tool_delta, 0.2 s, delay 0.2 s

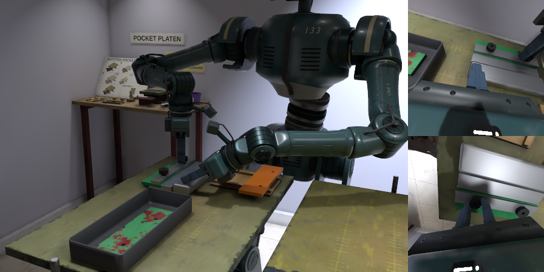R -61 350 1055, 0 100 0, 2 0 -100, 24. L -38 352 895, -80 52 30, 36 2 93, 0. Base. Camera 1271, 0 26 96, 100 -1 0

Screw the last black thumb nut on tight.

R497503501500500504521 L476502510499493499500 B500500500
